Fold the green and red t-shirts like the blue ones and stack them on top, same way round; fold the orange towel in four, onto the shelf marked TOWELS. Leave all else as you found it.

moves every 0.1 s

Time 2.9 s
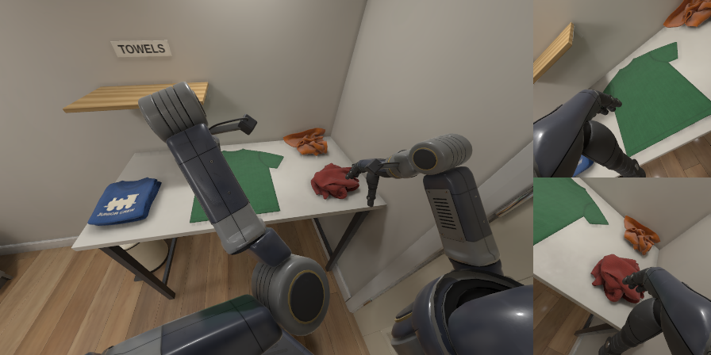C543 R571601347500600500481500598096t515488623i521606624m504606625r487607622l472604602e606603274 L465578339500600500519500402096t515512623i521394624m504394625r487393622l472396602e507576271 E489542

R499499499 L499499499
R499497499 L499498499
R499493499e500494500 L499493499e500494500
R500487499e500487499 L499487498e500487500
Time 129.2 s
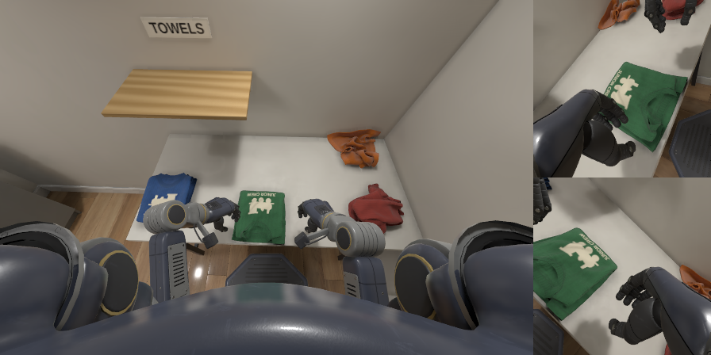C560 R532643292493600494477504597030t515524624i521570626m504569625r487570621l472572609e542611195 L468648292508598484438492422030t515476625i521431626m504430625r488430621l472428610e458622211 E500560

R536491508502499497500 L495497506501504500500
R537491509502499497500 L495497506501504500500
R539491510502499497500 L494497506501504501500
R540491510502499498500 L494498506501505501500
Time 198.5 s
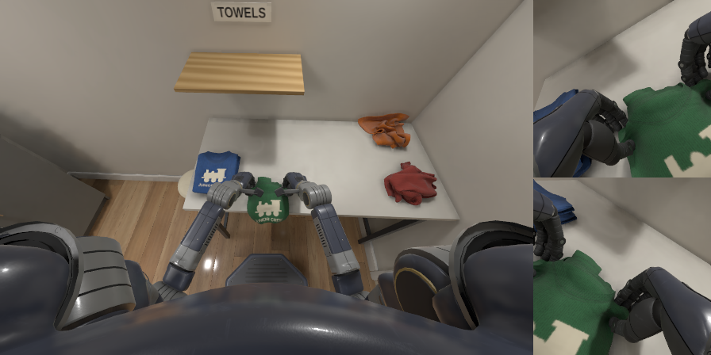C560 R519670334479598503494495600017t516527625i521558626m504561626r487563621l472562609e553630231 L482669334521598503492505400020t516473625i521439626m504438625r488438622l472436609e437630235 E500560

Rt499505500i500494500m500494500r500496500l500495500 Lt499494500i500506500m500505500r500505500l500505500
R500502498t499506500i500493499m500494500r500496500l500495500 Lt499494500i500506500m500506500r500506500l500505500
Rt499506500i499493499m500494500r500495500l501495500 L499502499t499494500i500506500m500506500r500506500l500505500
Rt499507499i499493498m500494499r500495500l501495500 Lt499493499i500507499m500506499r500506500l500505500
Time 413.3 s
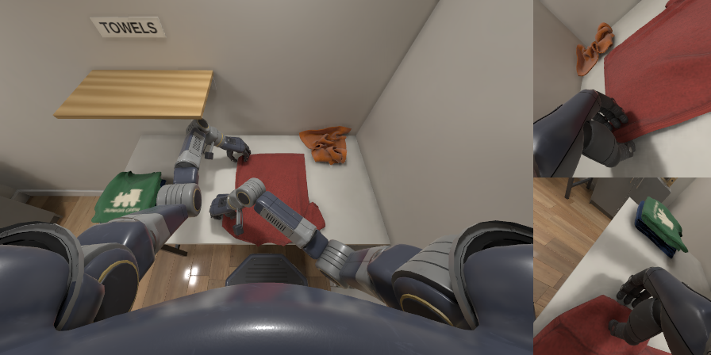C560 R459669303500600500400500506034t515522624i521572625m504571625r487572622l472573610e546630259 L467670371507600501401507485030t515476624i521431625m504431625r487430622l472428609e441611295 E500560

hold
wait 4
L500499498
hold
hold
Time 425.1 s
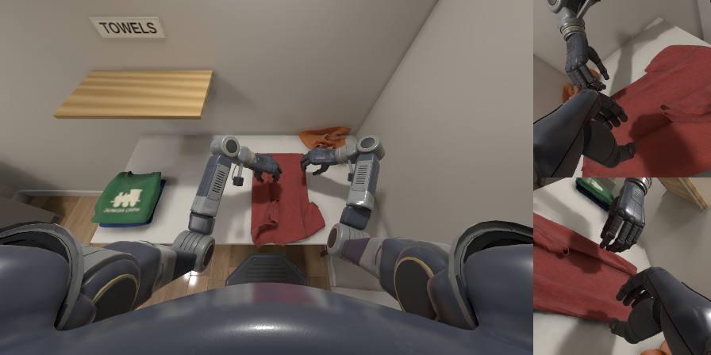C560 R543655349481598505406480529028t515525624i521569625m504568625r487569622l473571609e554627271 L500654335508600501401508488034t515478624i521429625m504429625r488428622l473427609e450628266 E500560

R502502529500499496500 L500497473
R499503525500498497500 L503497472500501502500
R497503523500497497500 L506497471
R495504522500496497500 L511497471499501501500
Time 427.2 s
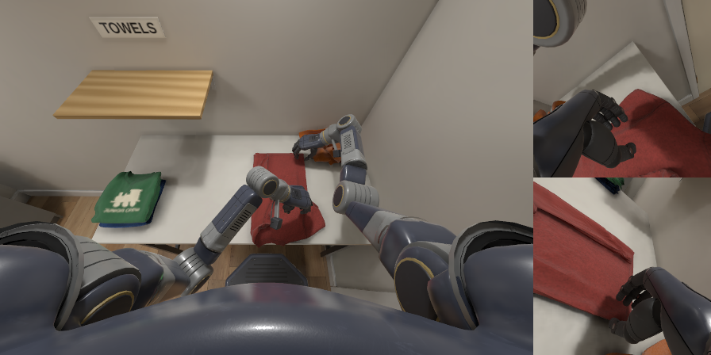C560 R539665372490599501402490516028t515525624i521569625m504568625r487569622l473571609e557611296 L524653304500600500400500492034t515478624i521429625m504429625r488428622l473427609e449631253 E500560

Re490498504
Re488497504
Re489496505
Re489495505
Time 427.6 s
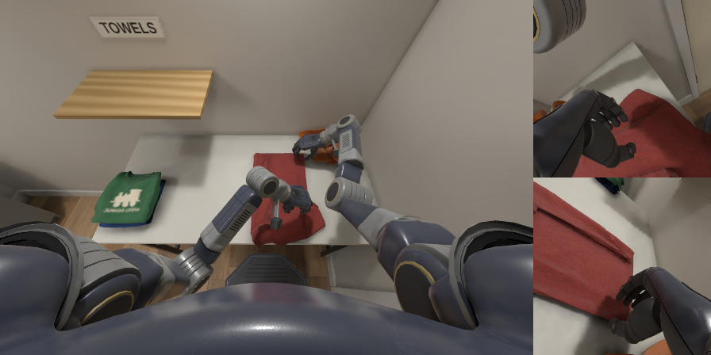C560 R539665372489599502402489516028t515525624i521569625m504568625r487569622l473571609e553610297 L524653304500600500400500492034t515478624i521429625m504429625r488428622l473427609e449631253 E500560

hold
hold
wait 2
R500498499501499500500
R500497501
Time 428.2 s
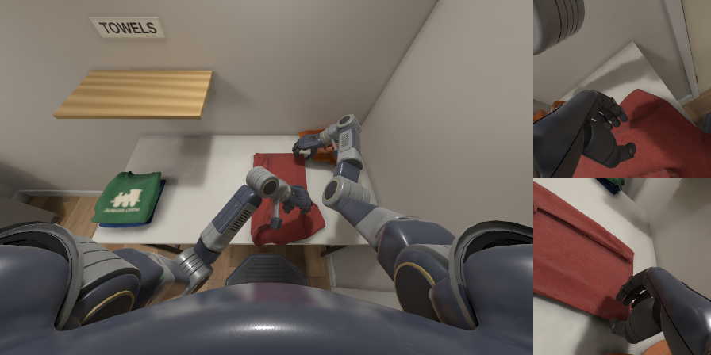C560 R539665372490599502402489516028t515525624i521569625m504568625r487569622l473571609e551610298 L524653304500600500400500492034t515478624i521429625m504429625r488428622l473427609e449631253 E500560

R500496503501500500500
R501495504502501499500e508500500
R501494505502500499500e513500497
R501495504502500500500e515500499
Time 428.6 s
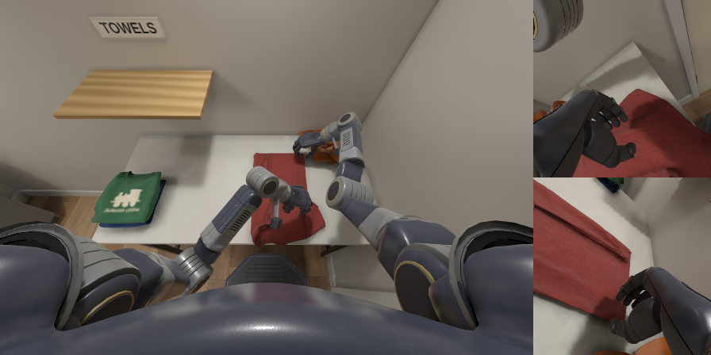C560 R539663374491599504402490515028t515525624i521569625m504568625r487569622l473571609e554609298 L524653304500600500400500492034t515478624i521429625m504429625r488428622l473427609e449631253 E500560

R500496503502500500500e516500499
R499497501e517499498
Re517498498
R499501497e517499498
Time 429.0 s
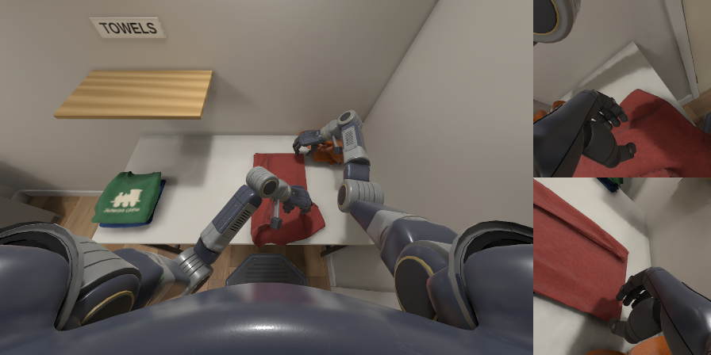C560 R539662375491599506402490515028t515525624i521569625m504568625r487569622l473571609e561610297 L524654304500600500400500492034t515478624i521429625m504429625r488428622l473427609e449631253 E500560

R498503495499500501500e516499498
R498504494498500501500e515498499
R499504494498500500500e513498499
R499504494498500500500e510498499
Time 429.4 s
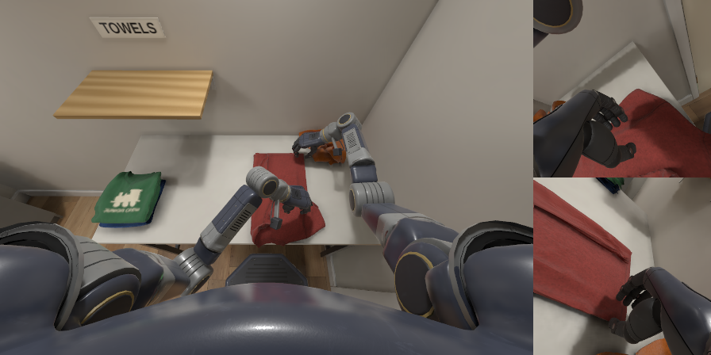C560 R539664374490599503402490515028t515525624i521569625m504568625r487569622l473571609e567609296 L524654304500600500400500492034t515478624i521429625m504429625r488428622l473427609e449631253 E500560

R499503495e507498500
R500501496499500501500
hold
hold
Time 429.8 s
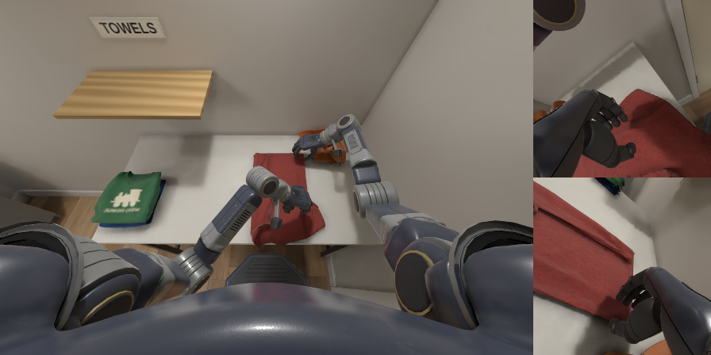C560 R539665372489599501402489516028t515525624i521569625m504568625r487569622l473571609e569609295 L524653304500600500400500492034t515478624i521429625m504429625r488428622l473427609e449631253 E500560

hold
hold
L503500498500499500500
L509500497
L517501496500498500500
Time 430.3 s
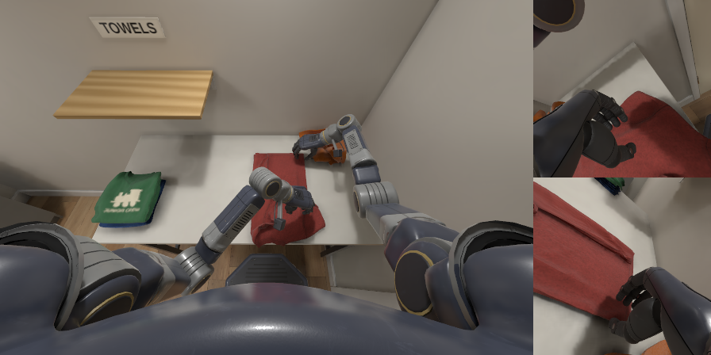C560 R539665372489599501402489515028t515525624i521569625m504568625r487569622l473571609e569609295 L527654303500600500400500490034t515478624i521429625m504429625r488428622l473427609e449631254 E500560

L524502495500497500500
L527504495500497500500
L527506496500497500500
L526507497500497499500
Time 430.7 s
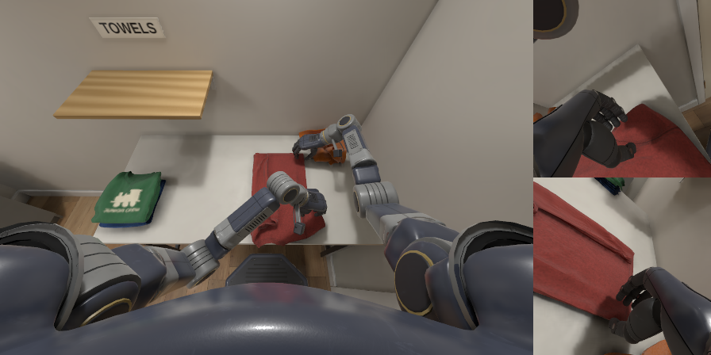C560 R539665372489599501402489515028t515525624i521569625m504568625r487569622l473571609e569609295 L539656302499600500401499486034t515478624i521429625m504429625r488428622l473427609e453630259 E500560

L525508497501497499500
L522512498501497500500
L520514498500497500500
L514512498
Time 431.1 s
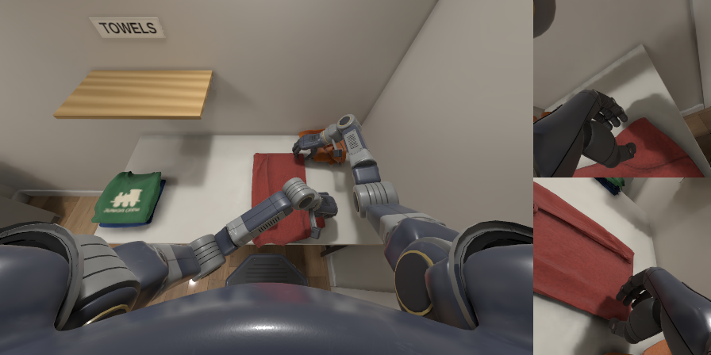C560 R539665372489599502402489515028t515525624i521569625m504568625r487569622l473571609e569609295 L548662301499600500402499482034t515478624i521429625m504429625r488428622l473427609e457628262 E500560

L508507499
L503503499
hold
hold
R499502500500500499500 L499503500
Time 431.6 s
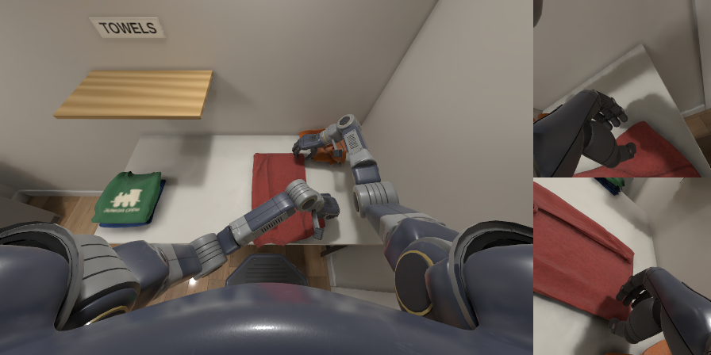C560 R539665372489599501402489515028t515525624i521569625m504568625r487569622l473571609e569609295 L550663301499600500402499482034t515478624i521429625m504429625r488428622l473427609e458628263 E500560

R499505500500501498500 L500507500
R498507501500501498500 L500510500
R498508501500500498500 L499511499
R499506501500500498500 L499511499
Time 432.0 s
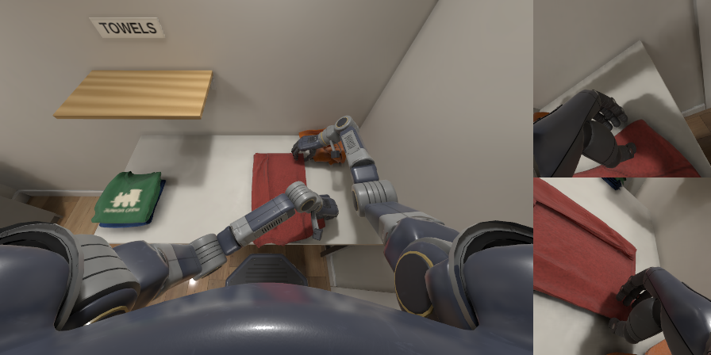C560 R539668373491600501402491516028t515525624i521569625m504568625r487569622l473571609e568608296 L550666302499600500402499482034t515478624i521429625m504429625r488428622l473427609e458628263 E500560

R499505501500500498500 L499508499
L499504499
L499501499
hold
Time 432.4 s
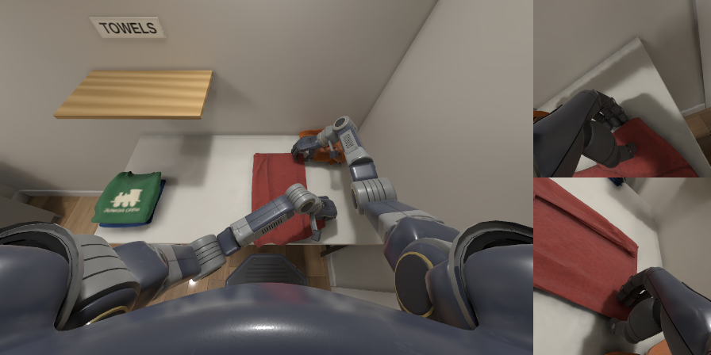C560 R539670374494600501402494516028t515525624i521569625m504568625r487569622l473571609e568608297 L550670302499600500402499482034t515478624i521429625m504429625r488428622l473427609e458628262 E500560

hold
R498500499t500505500i500496500m500495500r500494500l500495500 Lt500494500i500504500m500504500r500505500l500505500
R497500499 L497499499
R496500499m500495500r500494500l500495500 L496499499i500504500m500504500r500506500l500505500
R496500499t500505500i500496500m500495500r500494500l500495500 L496500499t500495500i500504500m500504500r500506500l500505500
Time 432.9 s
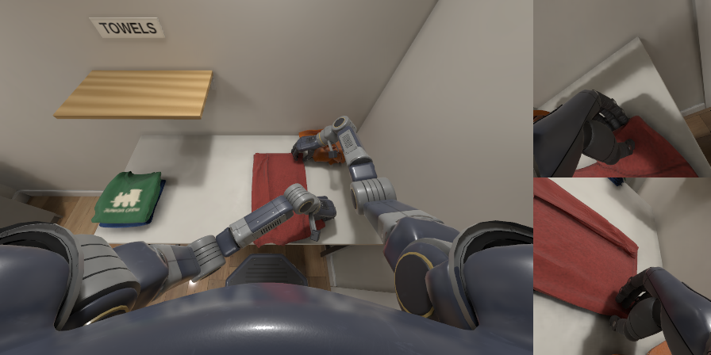C560 R538670374494600501402494516020t515529624i521565625m504564625r487563622l472566609e567608297 L550669302500600500402500482025t515473624i521432625m504432625r488433622l472431609e457628262 E500560

R496500499m500495500r500494500l500495500 L496500499t500496500i500504500m500504500r500506500l500505500
R496500500t500504500i500496500m500495500r500494500l500495500 L496500499t500496500i500504500m500504500r500506500l500505500
R496500500t500505500i500496500m500494500r500494500l500495500 L496499499t500496500i500505500m500504500r500506500l500505500
Rt499505500m500494500r500494500l500495500 L496499498t500496500i500505500m500504500r500506500l500505500
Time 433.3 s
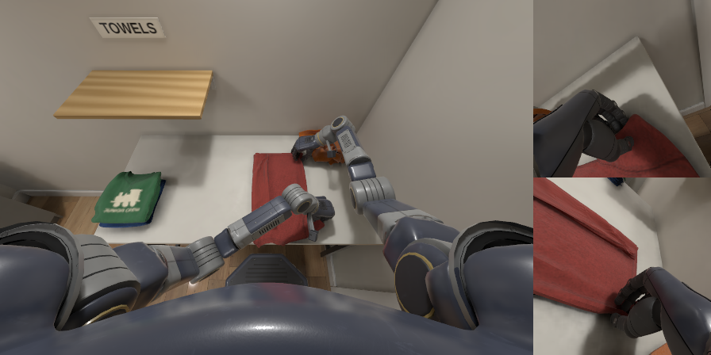C560 R537670374494600501402494516009t516534625i521560625m504557626r487555622l472560609e567608298 L548669302500600500402500482015t515467624i521438625m504438625r488441622l472438609e456629261 E500560

R497500499t499505500i500496501m500494500r500494500l500495500 L497500498t500496500i500505500m500504500r500506500l500505500
Rt500506500i500496501m500494500r500494499l500495500 L497500499t500496500i500505500m500504500r500506500l500505500
R498500499t500506500i500495500m500494500r500494499l500495500 L497500499t500495500i500505500m500504500r500506500l500505500
Rt500506499i500493499m500494499l500495500 Lt500495500i500505500m500505500r500506499l500505500
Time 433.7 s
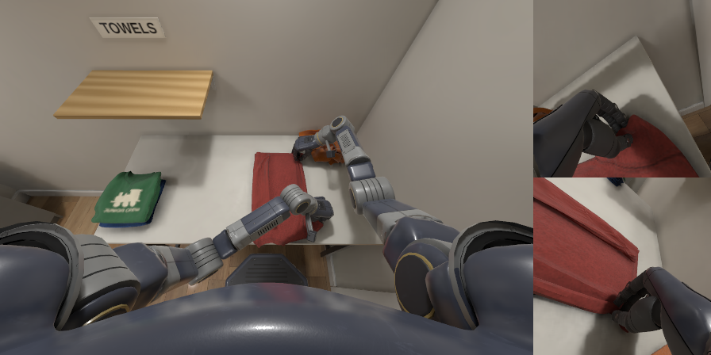C560 R536670374493600501402493516000t515538625i521555626m504551626r487548621l472553609e567608298 L547670301500600500402500482005t515463625i521443626m504443625r487449622l472444609e455629260 E500560

Rt500508499i500493499l501495500 Lt500495500i500506500m500505500r500505499l500505500
Rt500504499m500498499 Lt500494499i500507499m500505500l501505500
Ri500493499 Lt500492500i500508499m501505500r500502500l501505500
Rt501511497i499494498m500496498l500499500 Lt500496499i500508498m501506500
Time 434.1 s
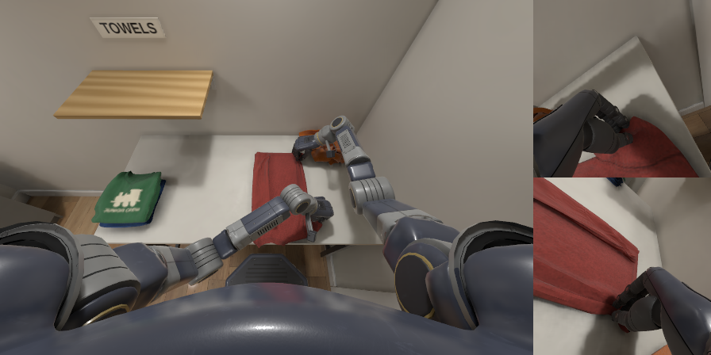C560 R536670374493600501402493516000t515537626i522552626m504551626r487547621l473549609e567608298 L547669301500600500402500482001t515462626i522446627m504446626r487453621l472450609e455629260 E500560

Rt502521493i499490496m501493497 L499500499i499504499m500507500
Rt503530487i498486494m501490495 Lt500490497i499507498m500503498
Rt503532486i498486494m501490495 Lt501479493i498510496m500504497
Rt503532486 Lt503469489i498515494m501505496
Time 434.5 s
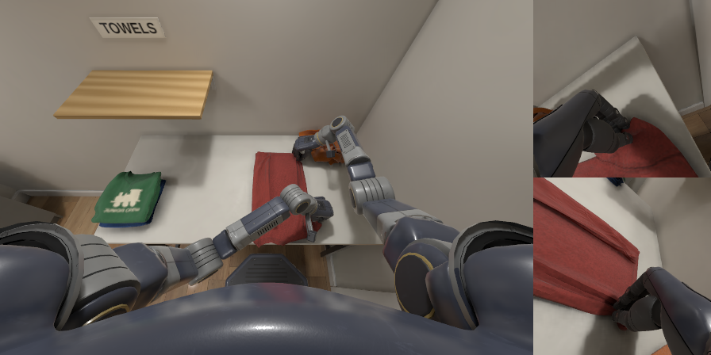C560 R536670374494600501402493516000t514538626i517551626m504549626r487547621l472549609e567608298 L547669301499600500402499482000t515462626i521447627m504448626r487453622l473452609e455629260 E500560

Lt503467486i498518492m501508495
hold
Li500519492
Lm501508496
hold
L499499500
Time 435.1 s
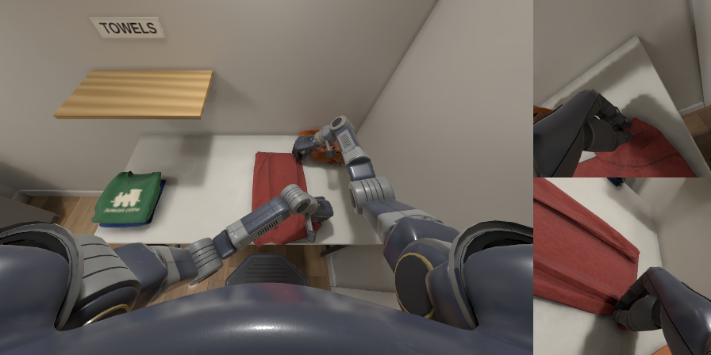C560 R536670374494600501402493516000t514538625i516552626m504549626r487547621l472549609e567608298 L547669301500600500402500482000t515460626i523447627m504447626r487453622l473452609e455629260 E500560

R499499499 L499497499500500499500
R499497499 L498494499
R498493498500500501500 L497490499501500498500
R497490498 L495486499501500497500
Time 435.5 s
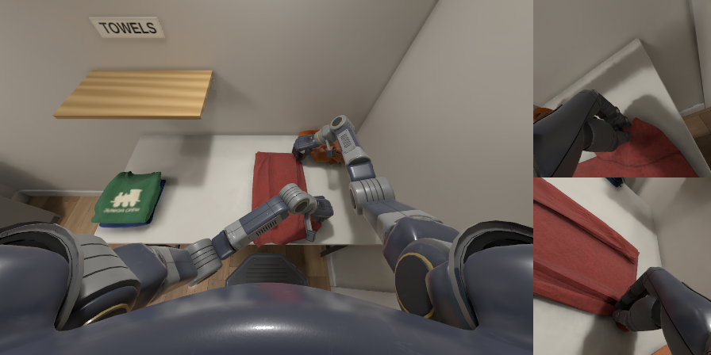C560 R536669374493600501402493516000t514539625i516552626m504549626r487547621l472549609e567608297 L546667301501600500402501482000t515460626i523447627m505447626r487453622l473452609e455629259 E500560

R495489498501500502500 L491484498501501496500
R494489498 L489484497501501496500
R493491499500500501500 L487486498501501495500
R492493499500499501500 L484487499501501495500
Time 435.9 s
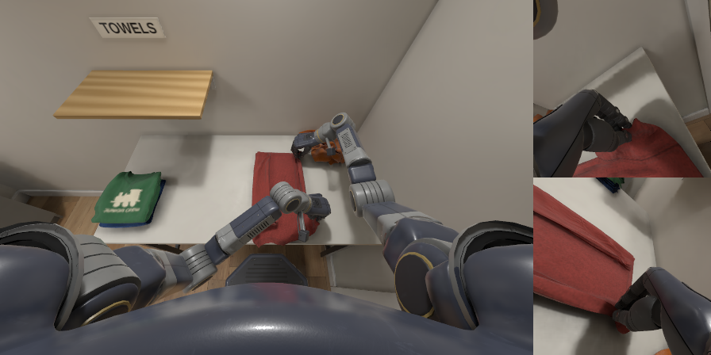C560 R534665374491600502402491516000t514539625i517552626m504549626r487547621l472549609e567609296 L542661301508600502402508483000t515460625i523447627m505447626r487453622l473452609e451630255 E500560

R490493499 L481487500501502494500
R489494498500499500500 L478488499501502493500
R488496498500498500500i503484493 L475490499501501492500
R488497498 L474493499501501492500
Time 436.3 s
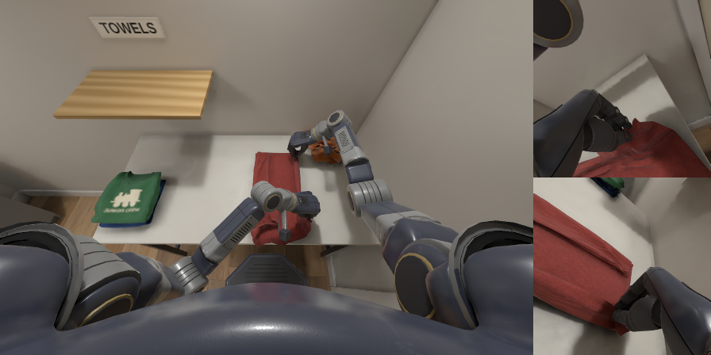C560 R529662373490600501401490514000t514539625i517552626m504549626r487547621l472549609e565609297 L534656301518598503403518485000t515460625i523447627m505447626r487453622l473452609e446631246 E500560

R489497499500499500500 L475496500501502493500
R489499499500498499500 L476500500501502493500
R489501499 L476503500501502493500
R489502499500498498500 L476505499500502494500
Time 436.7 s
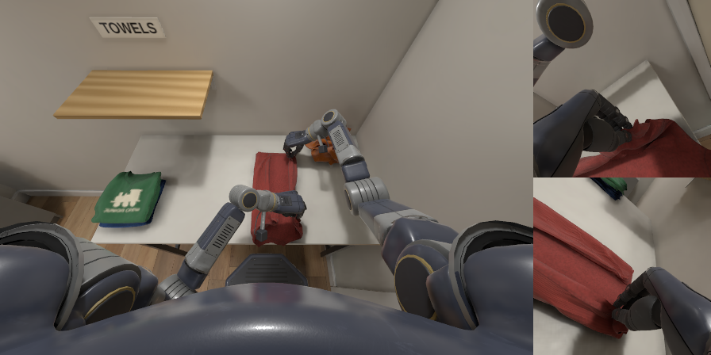C560 R525662373491600501401491512000t516540625i520553626m504549626r487547621l472549609e564609298 L525655301528596504405528488000t515460625i523447627m505447626r487453622l473452609e442631236 E500560

R490503499 L478507499500502494500
R490504499500498498500 L479509499501502494500
R491505499500498498500 L480510499501501494500
R491504499500498498500 L482510499500501495500
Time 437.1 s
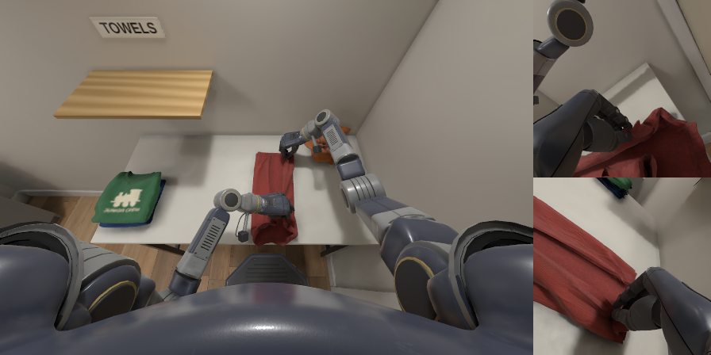C560 R520664373494600501401494509000t516540625i520553626m504549626r487547621l472549609e561607299 L515659301538592504408538491000t515460625i523447626m505447626r487453622l473452609e442630229 E500560

R493504499500498498500 L485511500500501496500
R494504499500498498500 L489510499500501497500
R496503499 L493507499500501498500
R498501499500499499500 L496504499
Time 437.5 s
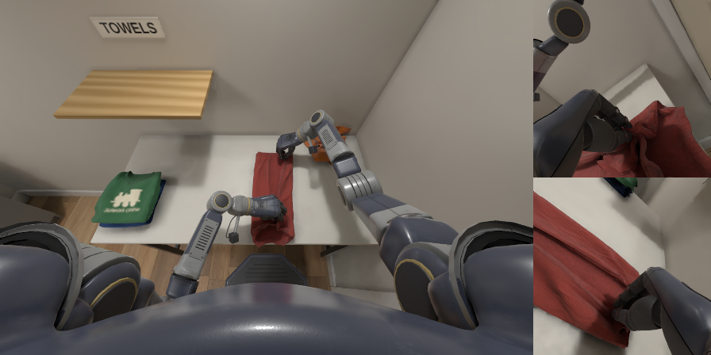C560 R518666373497600500400497506000t516540625i520553626m504549626r487547621l472549609e559606301 L510663301543590504410543492000t515459625i523447626m505447626r487453622l473452609e442629227 E500560

L498501499500500499500
hold
hold
L501500499
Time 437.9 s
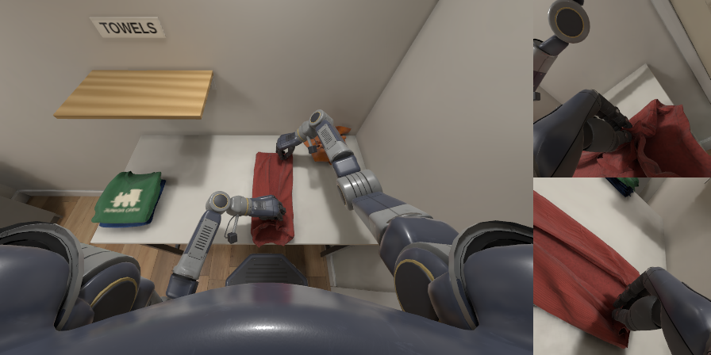C560 R518666373497600500400497506000t516540625i520553626m504549626r487547621l472549609e559606301 L509663301544590504410544492000t515459625i523447626m505447626r487453622l473452609e442629227 E500560

Rt502522490i500488495m500496497r500504501l499504501 L502500499t503477491i497512495m500505497r500496501l499496501
R499499499t500504497i501502499m500508499r500508500l499512501 L503500499t501496496i498497499m499495498r500489501l498488501
R498499499t499488499i501513500m500515500r500518501l500516501 L503500500t501512499i499486500m500487499r500484500l499483500
Rt499484500i500518501m501519501r500514500l500517500 L503499500t501517499i500487499m500487499r500483499l500481500
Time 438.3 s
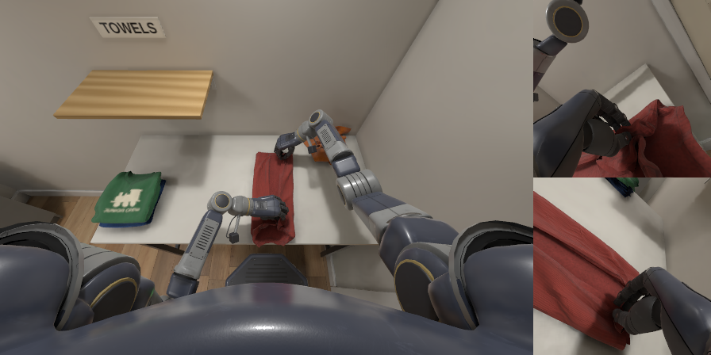C560 R517666373497600500400497506007t515537624i521560626m504558625r487559622l472562610e559606301 L511663301544590504410544492009t515463624i521439626m504439625r487441622l471438610e442629227 E500560

R499499499t499483500i500514499m501515500r501509500l501509499 L503499499t501519500i500487498m500488500r500489499l501489499
R499499499t500492500i500505499m500507500r500507500l501506499 L503499499t500509500i500495499m500495500r500493500l501494499
Rt500498500l501503499 Lt500502500
R498499498i500499500
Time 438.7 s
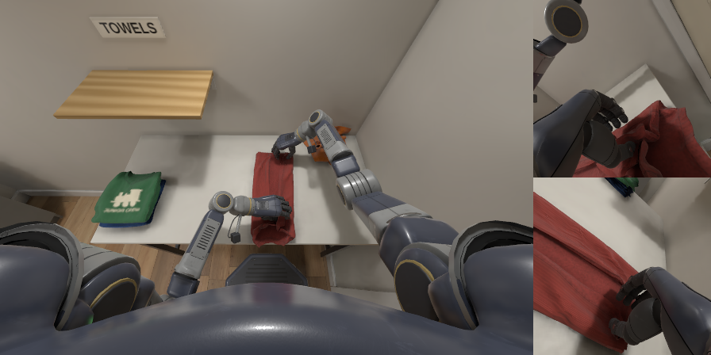C560 R517666373497600500400497506029t515525624i521569625m504569625r487568622l473570609e559606301 L512663301544590504410544492030t515476624i521431625m504431625r487431622l472430609e442629228 E500560

R496500498r500502500 L499499499i500501500
R492500499 L497498499
R489499499 L495497499
R488498499 L494495499
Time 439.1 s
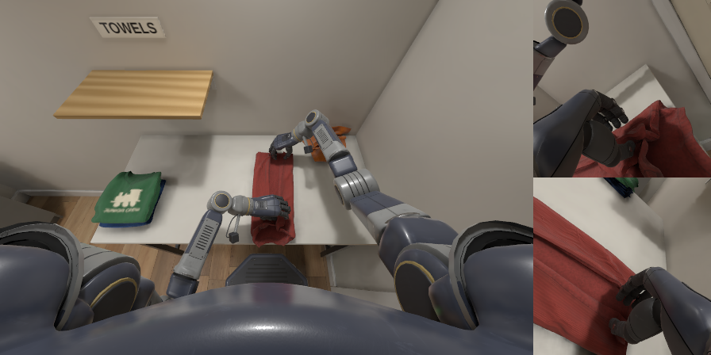C560 R513666373497600500400497506028t515525624i521569625m504569625r487569622l473571609e557606302 L510662301544590504410544492029t515475624i521431625m504431625r487431622l472429609e442629227 E500560

R487497499501501501500 L493493499
R486495498501502502500 L491491500
R487493496500503502500 L490490502
R491491495500504503500 L490489503500499500500
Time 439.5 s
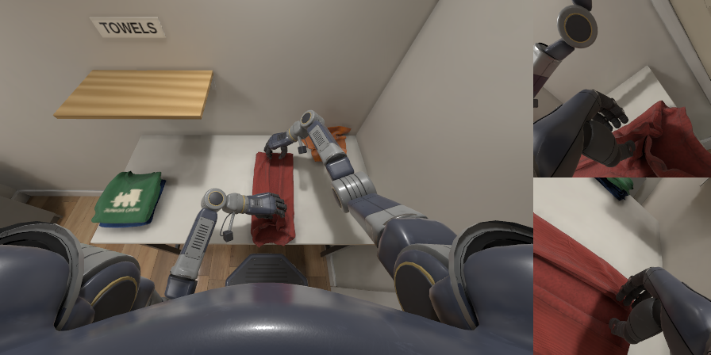C560 R508664373495600501401495509028t515525624i521569625m504569625r487569622l473571609e556607300 L506658302544590504411544492029t515475624i521432625m504431625r487431622l472429609e443629227 E500560

R495490494500506504500 L490489504499496500500
R500490493499508505500 L489490504498492500500
R502489492499510506500e510513485 L488490504497489500500
R503489492499512506500 L488490505497489500500
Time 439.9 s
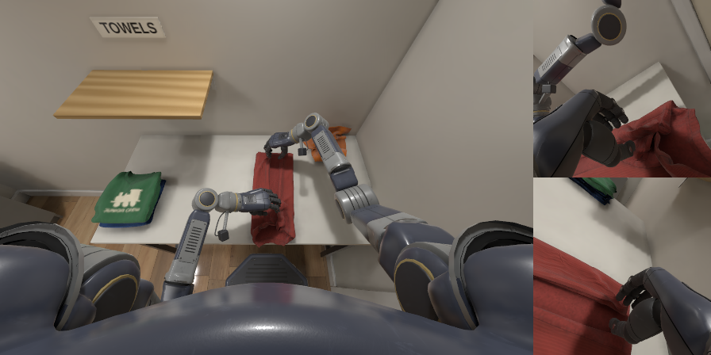C560 R507660370487599501403487522028t515525624i521569625m504569625r487569622l473571609e559613294 L501654304543590506412543479029t515475624i521432625m504431625r487431622l472429609e443628224 E500560

R504489491498512506500 L488490507497489500500
R507488489498512506500 L488491508497488500500
R509487488499511506500 L487491509497488499500
R511487487499511506500 L487492509497488499500
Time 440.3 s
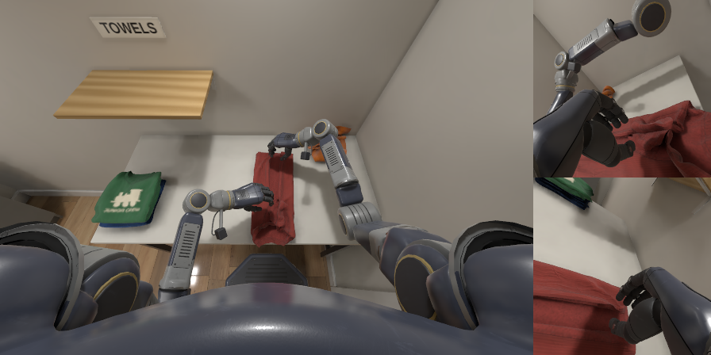C560 R510655366478598502410479539028t515525624i521569625m504569625r487569622l473571609e561620285 L496650308543590510418543462029t515475624i521432625m504431625r487431622l472429609e444628221 E500560

R513487487498511506500 L487492510497488500500
R514487487498510505500 L488493509497490500500
R513489489499509504500 L490494509498491500500
R510492492500507503500 L493495507499494500500
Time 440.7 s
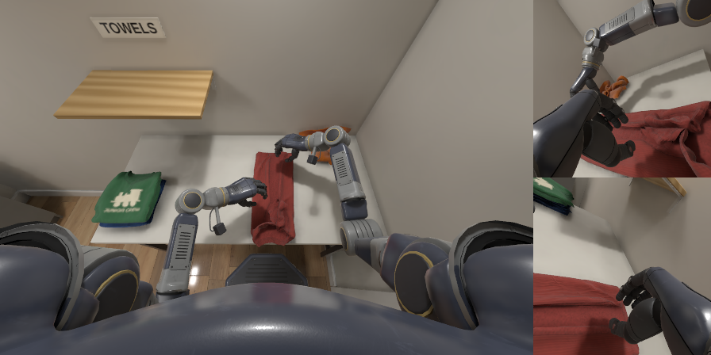C560 R516650361472596504419474552028t515525624i521569625m504569625r487569622l473571609e562624275 L491647312541590512425541448029t515475624i521432625m504431625r487431622l472429609e445627221 E500560

R507495494500504502500 L495497503499496500500
L497499501
hold
hold
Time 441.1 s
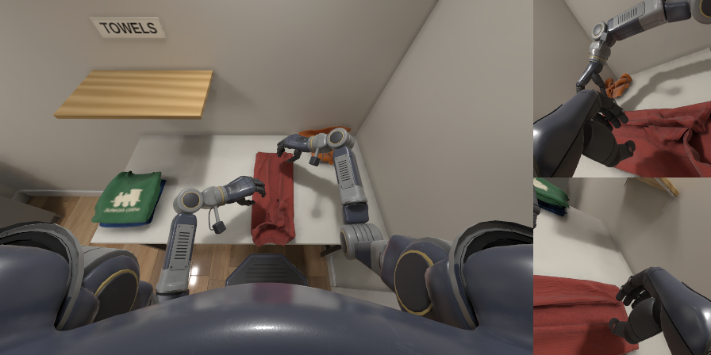C560 R517649360470595504421473554028t515525624i521569625m504569625r487569622l473571609e562626272 L490647313541590513426541446029t515475624i521432625m504431625r487431622l472429609e445627221 E500560

R500499499
hold
B494500500
B484499500
B472497500
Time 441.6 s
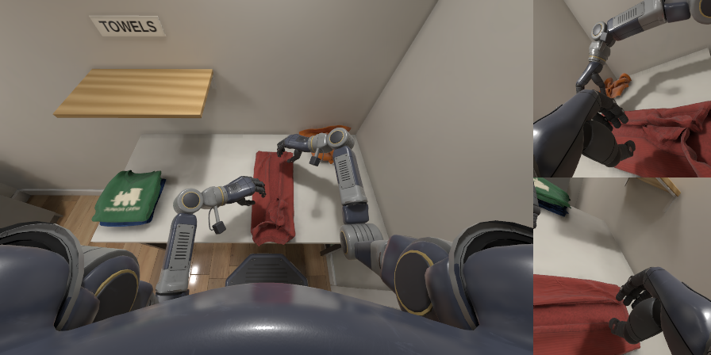C561 R517649359471595504420473554028t515525624i521569625m504569625r487569622l473571609e562625270 L490647312541591512426540446029t515475624i521432625m504431625r487431622l472429609e445627219 E500560

B462496501
B452496501
B445496501
B440495500
